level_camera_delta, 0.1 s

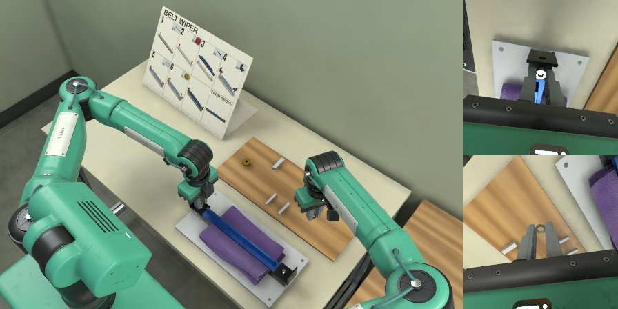R 208 1029 603, 1 100 0, -93 1 -37, 14. L -104 1072 671, 0 100 0, 67 0 74, 14. Base. Camera 1131, -1 79 62, 100 1 0

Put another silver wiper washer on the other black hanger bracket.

R468500450500475501486 L500500500500500500486 B500500500
